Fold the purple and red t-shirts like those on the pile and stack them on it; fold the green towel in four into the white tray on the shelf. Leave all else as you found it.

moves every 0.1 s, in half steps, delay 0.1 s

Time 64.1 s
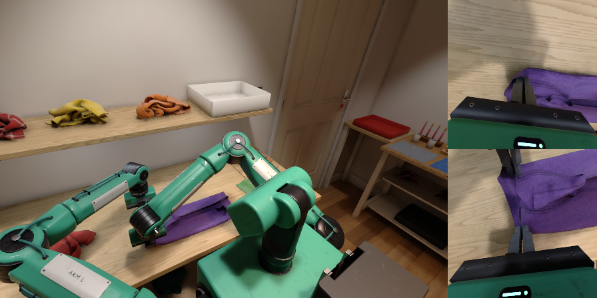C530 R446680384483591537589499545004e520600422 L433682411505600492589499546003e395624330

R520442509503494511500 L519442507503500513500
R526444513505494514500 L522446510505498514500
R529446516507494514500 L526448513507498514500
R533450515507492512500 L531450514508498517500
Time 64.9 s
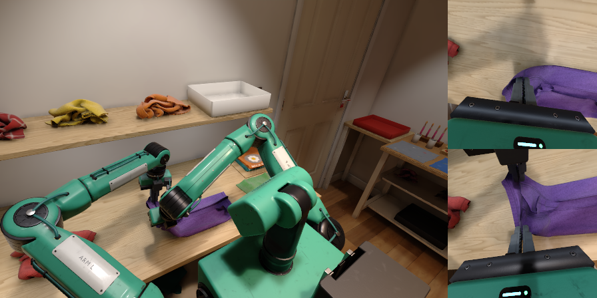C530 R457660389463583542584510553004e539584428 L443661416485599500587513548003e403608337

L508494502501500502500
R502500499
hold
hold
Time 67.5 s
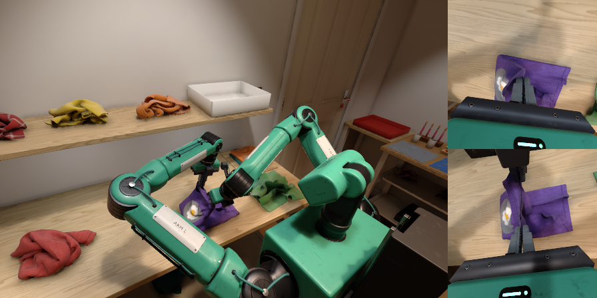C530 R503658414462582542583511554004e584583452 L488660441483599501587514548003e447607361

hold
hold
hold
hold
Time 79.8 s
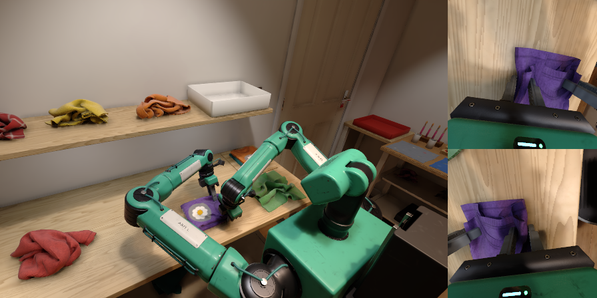C530 R518687423497595532553528420025e582607468 L502688449527595482546471416024e449629375

R499502504500500500492 L505504495500500500490
R499502504500500500492 L503502497500500500492
R499502506500500500494 L503504497500500500494
L503504497500500500495
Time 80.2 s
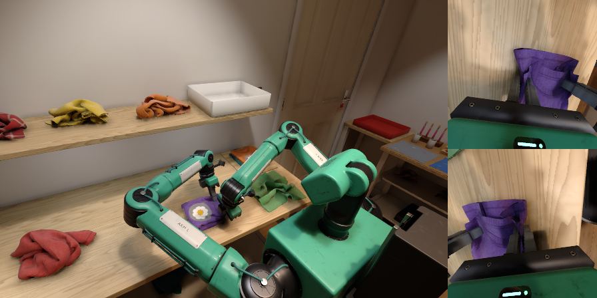C530 R517687424496595532553529420008e582607469 L502688448527595482546471416011e449629375

R502504500 L502502499500500500495
L502502499500500500495
hold
hold
R502486499501498496500 L502486499503500497500e499492496
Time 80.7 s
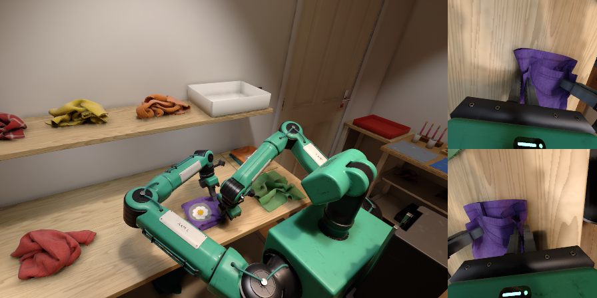C530 R517687424496595532553529421007e582607469 L503688448527595482546471416009e449629375

R503468497504496493500 L501468496504498493500
R504450493507496489500 L501452490506494491500
R504442491509494488500 L500442485509492490500
R505440489509490488500e495462472 L498438485510492486500
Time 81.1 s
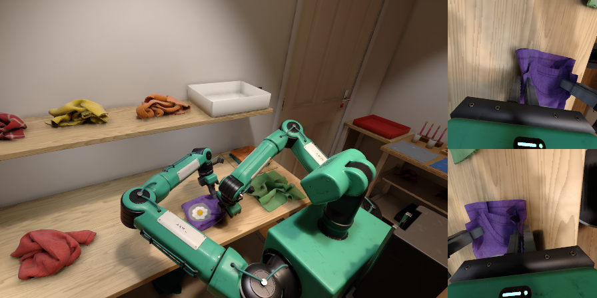C530 R517682424500594534556529422007e581604467 L502683447531594485547471417008e447627371

R505444487510488486500 L496442483510490484500
R503448486512486485500 L495448480510486484500
R502452486512484485500 L492452475512482486500e477498443
R502456484512482485500 L488456472512482486500e477500436
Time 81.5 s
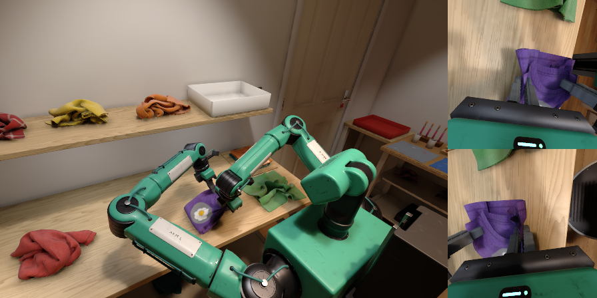C530 R518670421506591541565528430007e580596460 L501671444541591495550473418008e443627361

R503458482514482487500 L489458470512482485500e478502432
R501466482511484488500e487474464 L487466470510484486500
R500474484509488490500e490474465 L488474474509488490500
R502486492506494493500e494484476 L493484486506492493500
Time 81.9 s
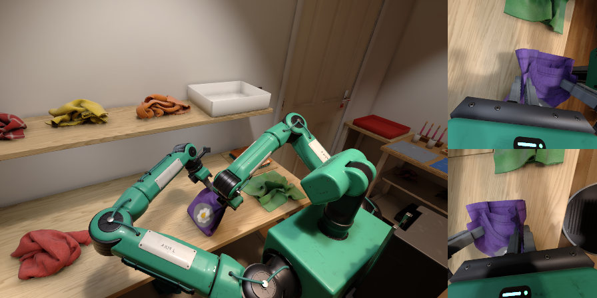C530 R518662417509586550576527441007e577591453 L498663438550586509558474423008e438626347

hold
R504498501
hold
R502498499500498500500
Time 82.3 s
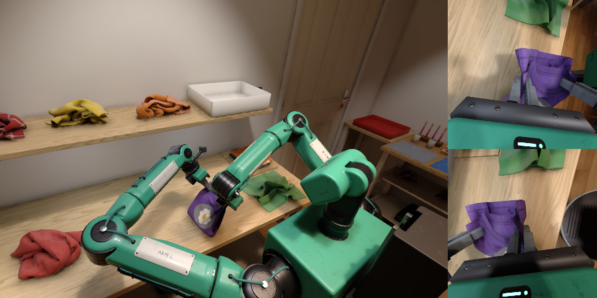C530 R517660417510584553578526443007e576588450 L497661436553584513560474424008e437627343

hold
L502498499
hold
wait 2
R504484501504492499500e508480485 L500484492502492499500
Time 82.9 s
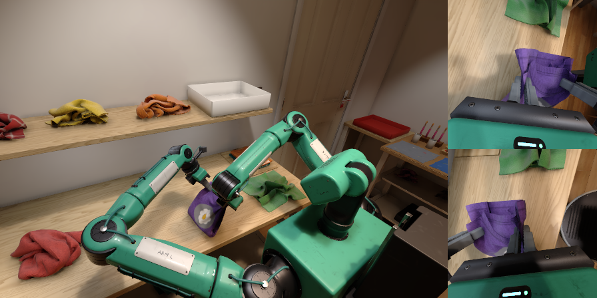C530 R517660416510584553579526444007e576588450 L497661436553584513560474424008e437627343

R506470501507484496500e518458471 L496470484507482496500
R508458500510476492500e521458472 L491458477512476495500
R507456504512472493500 L491456477512472493500
R508456510512470493500 L492456482511470490500
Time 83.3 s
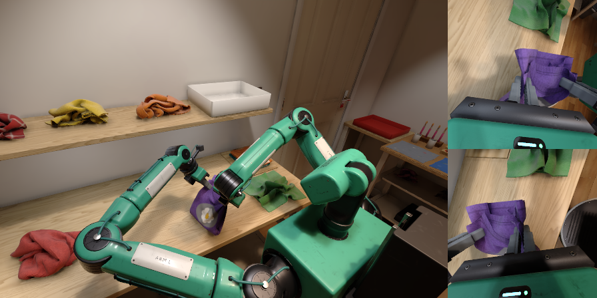C530 R518655417507582557585526454007e579582445 L496656433553582522567476429008e436627336

R510458511513470491500e527466484 L493458486511470490500
R510460509513470491500e534456473 L497460489513472491500
R510462509514470493500e534464482 L499462489514470493500
R511466513512470495500e534480503 L501466494512468495500
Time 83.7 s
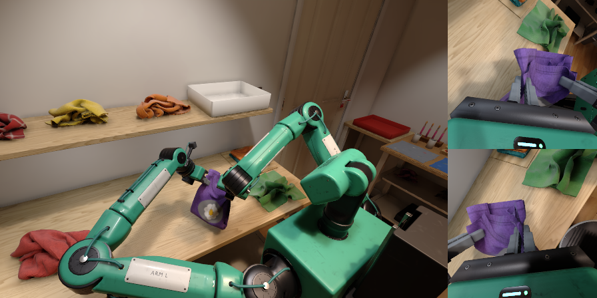C530 R519647419498576565594524475006e586574442 L494647430551576540579477443008e435627324

R510468517509470496500 L504468501509468496500
R509470523509468498500 L505472503509470498500
R510472527508468500500 L504472501508468500500
R508474533508468500500 L504472499508468500500
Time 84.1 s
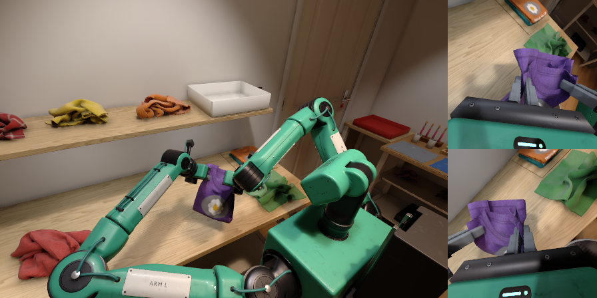C530 R521640422485571569598522499006e594571444 L494641430542571557589479460008e436625316

R507474537508468500500 L506474501508468500500
R506478541509468498500 L505476505508468500500
R506480541509468498500 L505478505508468500500e508474494
R508482541508468500500e556526557 L505480505508468500500e509470498
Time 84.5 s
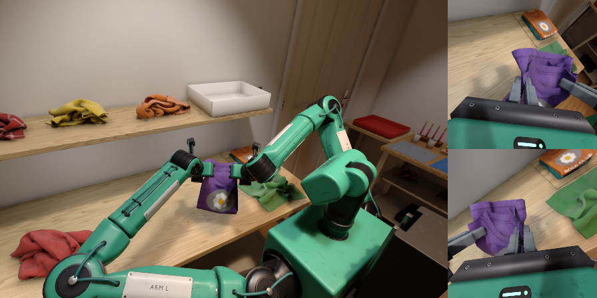C530 R522635430469566568595521523006e605571452 L495636430528567569596480481007e437621313

R508482543508468502500e558534562 L506482508506466500500
R507484547506468501500e565536560 L509486515506466501500
R506486549506466501500e571536555 L512488519505468503500
R505488553506466501500e575542554 L516488525505468503500
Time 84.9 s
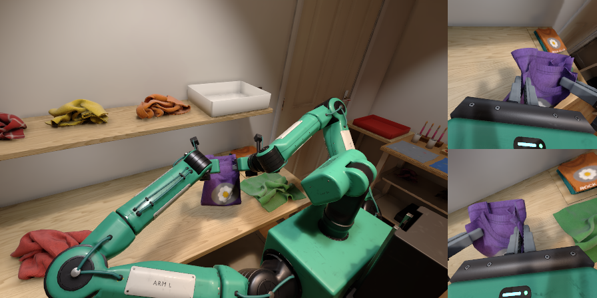C530 R523631439453563562587519545006e617577464 L495632432510563577598481503007e439614315

R505488555505468503500e574546552 L517488529506468501500
R503492552503472503500e567548544 L518490527506470501500
R503494544503476503500e557542535 L517492523504476501500
R502496525502486500500 L511494513502486500500
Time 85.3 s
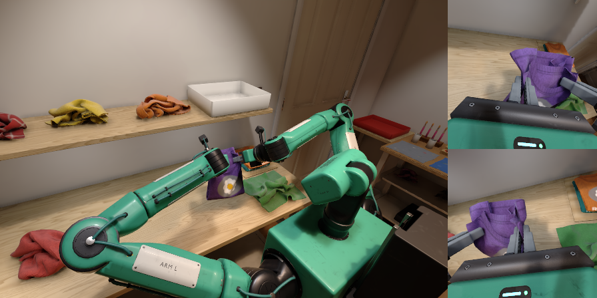C530 R523629451439560552574519565006e632586474 L498630438491560580595482524007e442605325

hold
hold
R501498496
hold
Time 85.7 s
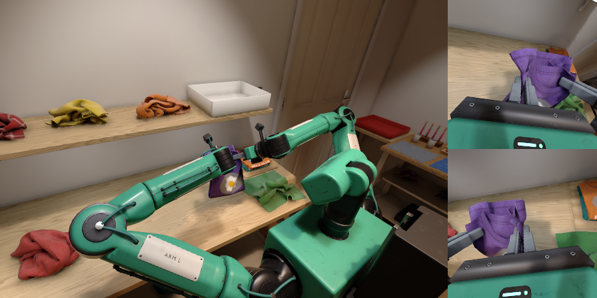C530 R523629454436559549570518569006e637589477 L499629440486559580594482530007e444602329

hold
B500498500
B500492500
B499481500
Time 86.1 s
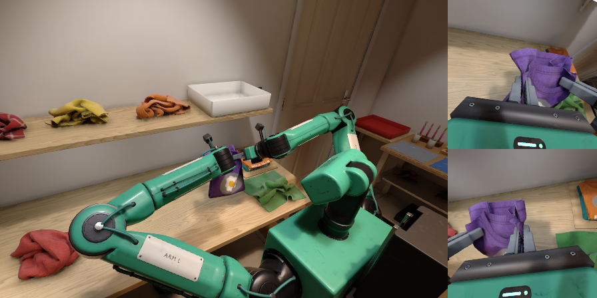C530 R523629454436559549570518569006e637589477 L500630440486559580594482530007e444602329

B498468500
B497457500
B497448500
B497441500
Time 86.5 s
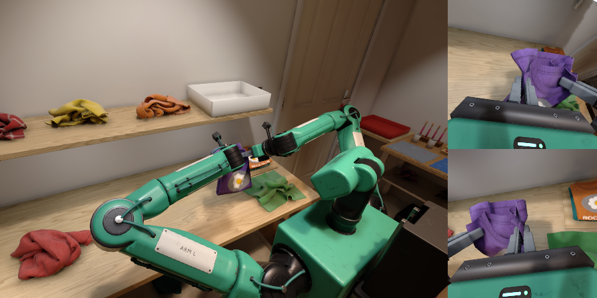C530 R534629461436559549570518569006e648589483 L510630446487559580594481529007e454602336

L500498498500498500500 B497436500
B497433500
B497433500
B497435500
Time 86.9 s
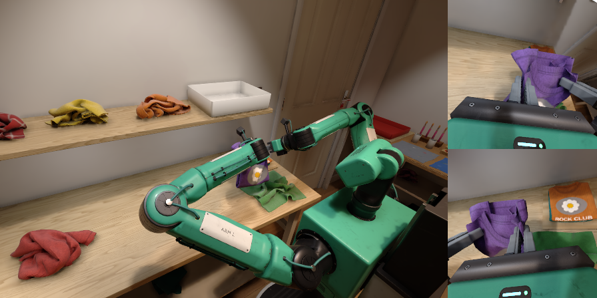C530 R556629474436559549570518569006e669589497 L532629460486559580594482530007e477602349

B497440500
B497447500
B497457500
B498468500
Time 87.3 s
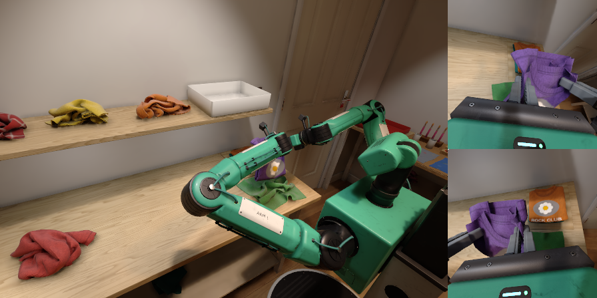C530 R578629488436559549570518569006e691589510 L554629473486559579594482530007e498602362

B499480500
hold
hold
hold
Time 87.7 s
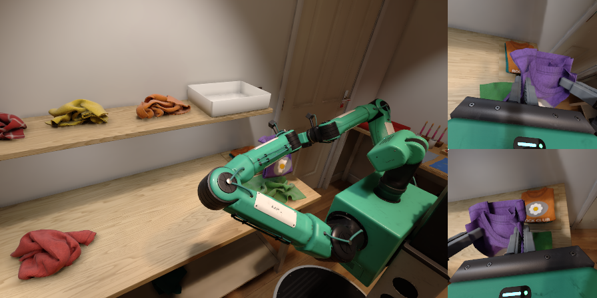C530 R586629493436559549570518569006e699589515 L562629478486559579594482530007e506602367

hold
hold
hold
hold
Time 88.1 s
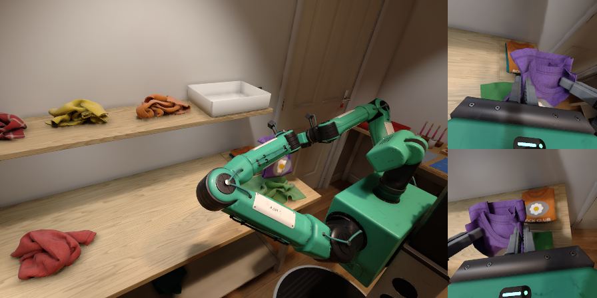C530 R586629492436559549570518569006e699589515 L562629478486559580594482530007e506602367

hold
hold
R504500517 L504500517
R507500537 L507500537
R508502556 L508502556
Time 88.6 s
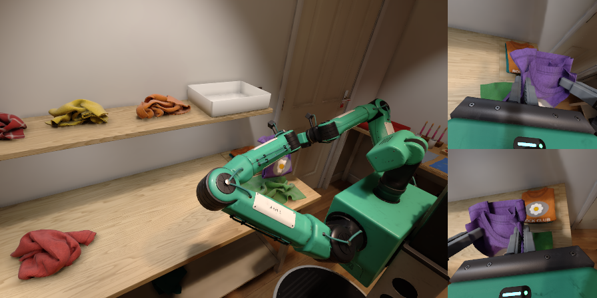C530 R585629493436559549570518569006e699589515 L562629479486559580594482530007e506602368

R507504562501500502500 L507504562501500502500
R503508563 L503508563
R499510562 L498510564e511500552
R493512560502498500500 L492512562502500500500e510502548
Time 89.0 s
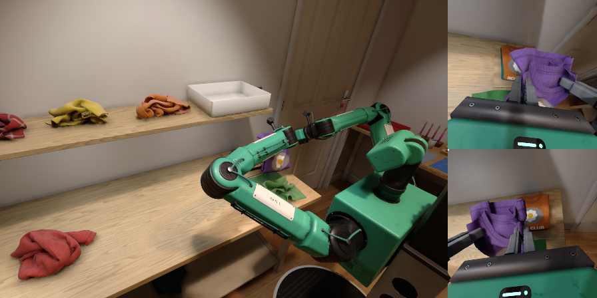C530 R586630506436558550570518569006e705595519 L563631491485559580594482530007e508601379

R487514559 L487512561504500501500e506508543
R479516557501500502500 L479516557e503516538
R474520553503500503500 L474522553e501520535
R473526549 L473526551502500500500e500520531
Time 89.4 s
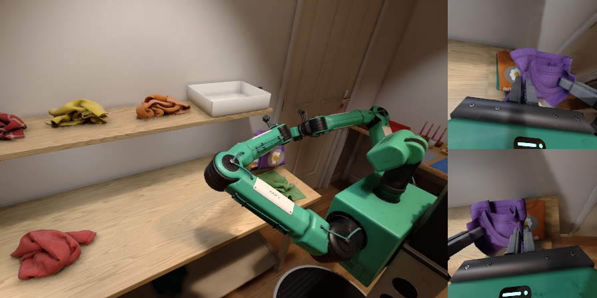C530 R583634519435558550570518570006e707601522 L560634505485558580594482530007e510602388

R472528546 L474528547504500501500
R472532546 L472530546
R472532546e479520511 L472532546
R472534545500500500500 L472532545498500500500
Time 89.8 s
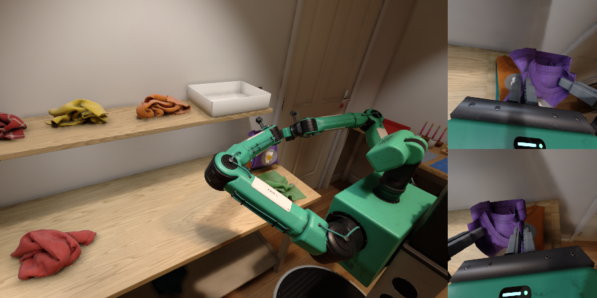C530 R577640530435557550569518570006e703606524 L553641515485557581594483529007e510606394

R475534543499500498500 L475532543
R475536543497500497500 L473536543497498497500
R473536543495500497500 L473538543495498497500
R475540541491500496500 L473540543491500494500e510518534
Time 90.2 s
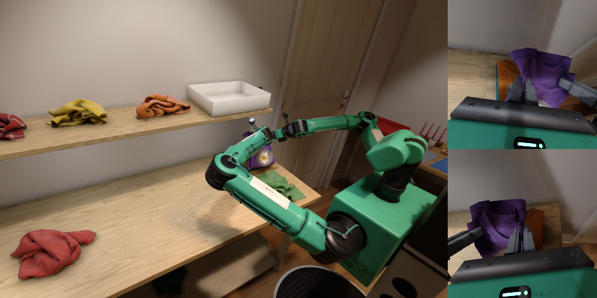C530 R571648540436558550570518569006e699610526 L547648525485558580594482530007e510611401

R476542539487500493500 L476542539487500493500
R478542538485500492500 L478540538486500490500
R479540534484500490500 L480540536484500490500
R480538528482498489500 L480540530482500489500
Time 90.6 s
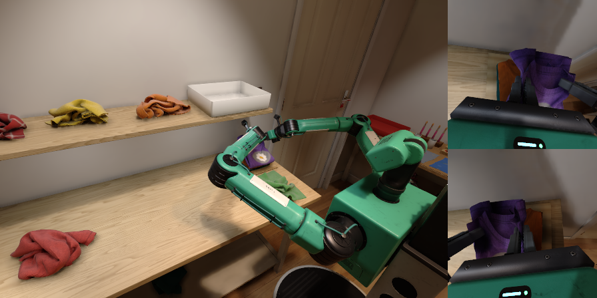C530 R566657549439566544571520568006e692615528 L542657534489566574593480532007e512615408

R484534523480498489500 L486534523480500489500
R489528520480500489500 L489528518481500487500
R492526516480500489500 L492526516481500487500
R493526513481500487500 L491526512480498489500
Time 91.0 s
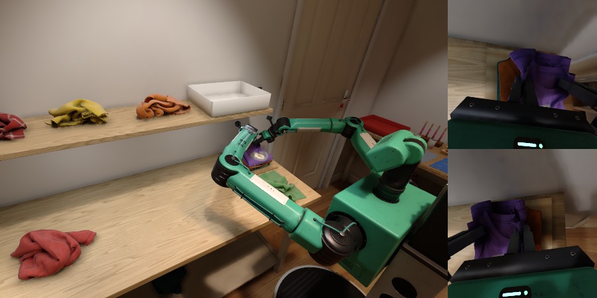C530 R562665554445576534572524565006e686619528 L538665540495576564591477534007e515620415

R494526509481500487500 L496526509480500489500
R494524507480500489500 L496524507480500489500e522518536
R497522505480500489500 L497522505481500487500e524516537
R499518504482500489500 L499518504482498489500
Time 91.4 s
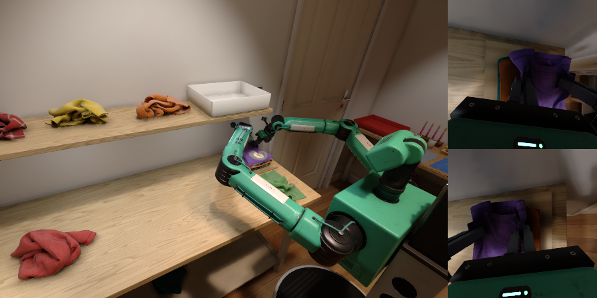C530 R561671557452585522574526561006e679623528 L537671542502585552589474538007e518624422

R500516502486502490500 L500516502485498492500
L502510500493500496500
hold
hold
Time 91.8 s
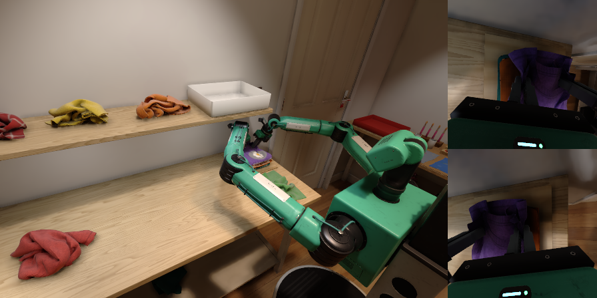C530 R560674558458590513577528558006e674625528 L536674543508590543587473541007e522626427

hold
L500502500
R502502500500500500506 L500502500500500500505
R502500500 L498498500
R504494501500500500518 L497492497500500500512
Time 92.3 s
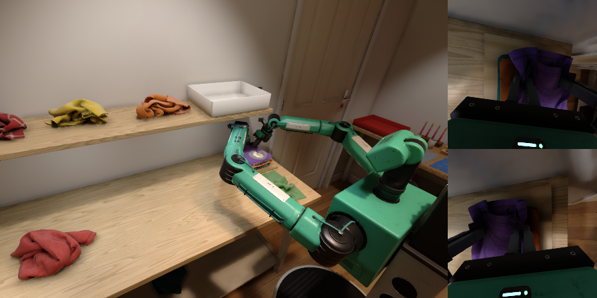C530 R560674558458590513576528558012e674626528 L536675543508590543587472541012e522626427

R508488502 L493488494
R512486503500500500510 L492488492500500500510
R515490506 L488490491
R515492506e504496501 L486492490
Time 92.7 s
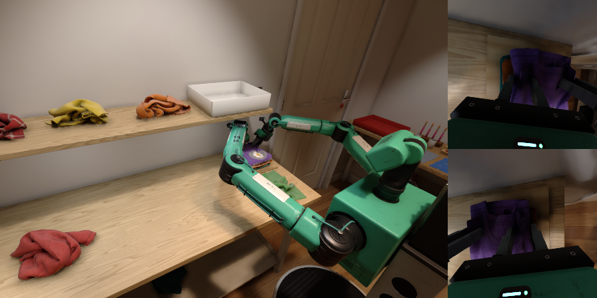C530 R562672559458590512577528558034e675625528 L535673542508590543587473541034e521626426

R513492505 L486492490
R511490505 L490490489
R511486505 L492484492
R511478505502500500503 L494478492501500502504
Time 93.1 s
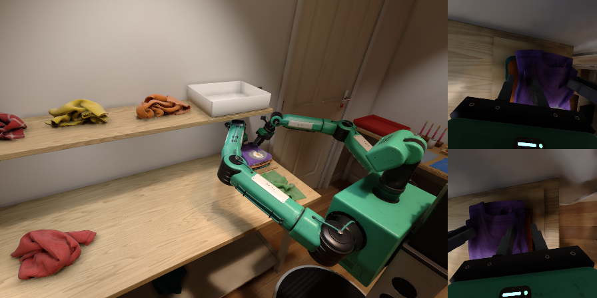C530 R564671560458590512576528558034e678624528 L532672541508590543587472541034e520626424

R510472502508500502500 L496474493507500506500
R511472499515500506500 L496472491514498510505
R515470491522502510500 L498468483519498515500
R520468485528502511507 L503466474522498520504e478468455
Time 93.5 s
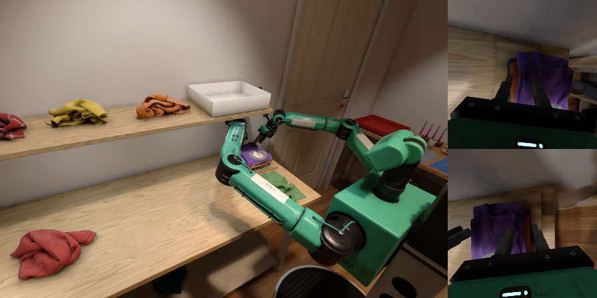C530 R566666561455587519576526560037e681621528 L531667539503587549588474540040e518623421

R531464467527504509500 L511466455520496519500e478460447
R541464451522506503504 L521464435514494518504
R549468438518506501500 L526468424509494515500
R550472434515506500506e540462488 L527470420505494514506
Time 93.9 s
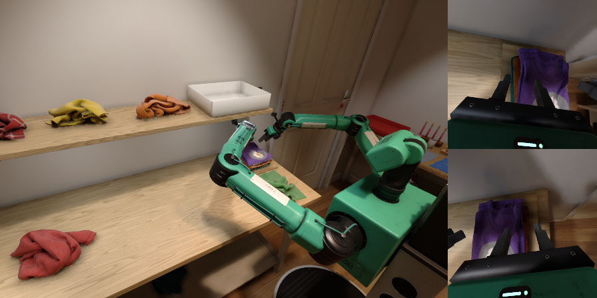C530 R573659553452580536577519561048e692615528 L534659529490580559590482540048e513615409

R550474432509506496500e535462486 L527474418499496510500
R551470430502504492506e526466486 L528472416494496507506
R549470428497504489500e520468487 L528470416491494504500
R547470427495504488505 L528468416487494501506
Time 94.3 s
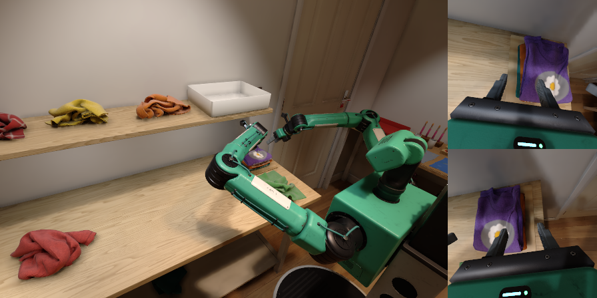C530 R584653539456579542579513559060e700606525 L539654512482579558589488543060e510608397

R545468427495506488500 L528468416486496498500
R543466428493506486505 L528468416484496498504e503472464
R538468433493504488500 L524470423485496500500
R533472442494502490500 L521472435487496501500
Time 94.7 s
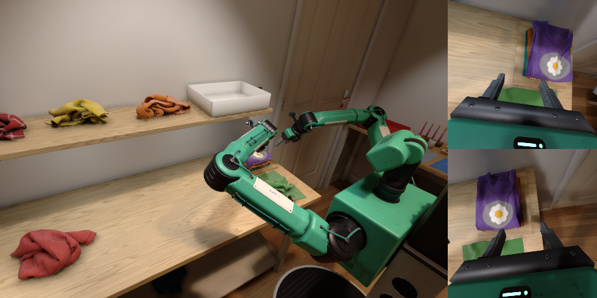C530 R593647524464584541582508556070e704600521 L545647495481584551588492547070e510602388

R521482464496502493500 L512482460
L506492483
hold
L502500500498500500500
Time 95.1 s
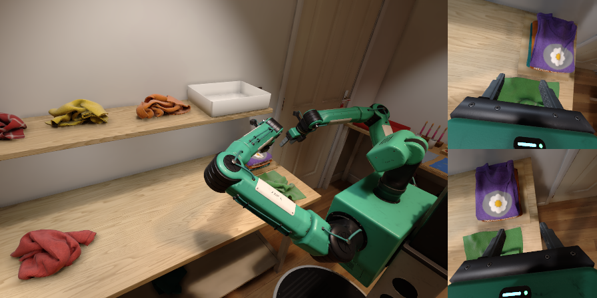C530 R596644518468586539583506555070e704596519 L547644488480586547587494549070e510599384

hold
hold
R501498496 L500498498
hold
R501498496
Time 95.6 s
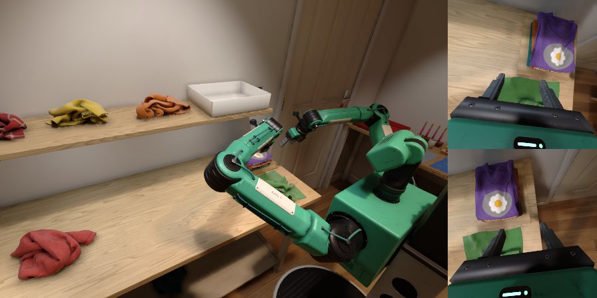C530 R596644518468586539583506555070e704596519 L547644488480586546587494549070e510599384

hold
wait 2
B500501500
B500505500
B500512500
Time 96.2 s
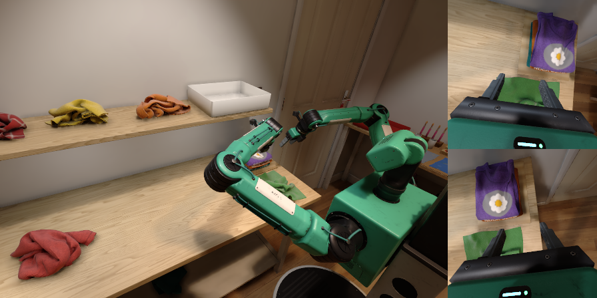C530 R596644518468586539583506555070e704596519 L547644488480586546587494549070e510599384

B501519500
B501527500
B501534499
B501540499
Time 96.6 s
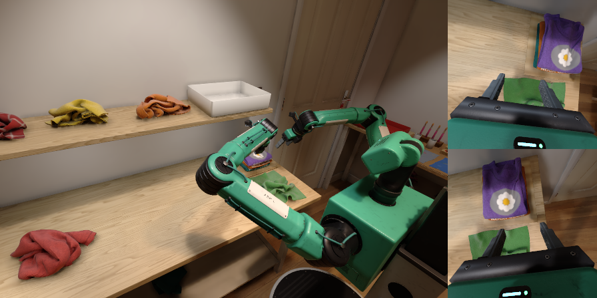C530 R589644513468586539583507555070e698596515 L540645484480586546587494549070e504599380

B502546500
B502551500
B502557499
B502561499
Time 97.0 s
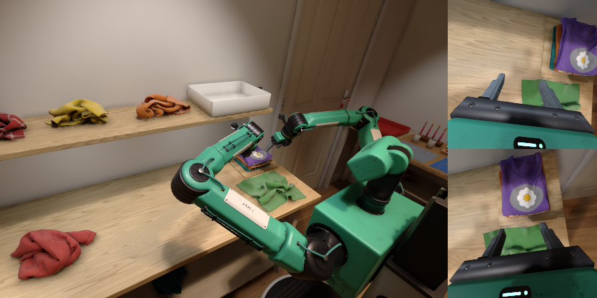C530 R572644503468586539583506555070e682596505 L523645473480586546587494549070e488599370

B502566499
B502569500
B502572499
B502573499
